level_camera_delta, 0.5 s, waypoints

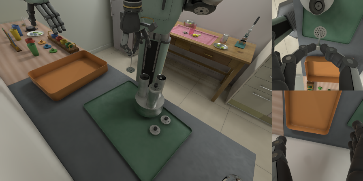R -385 223 598, 0 100 0, 93 0 -36, 126, tips 0 -75 145, 23 74 147, 0 74 147, -23 74 147. L 2 253 479, 4 100 5, -67 6 -74, 6, tips 0 14 145, 23 -86 142, 0 -10 146, -23 -87 141. Base. Camera 560, 5 71 70, 100 -7 0

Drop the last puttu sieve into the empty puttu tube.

R500500500 L562485464501479500494t500492497i500504503m500513495r500501500 B500500500
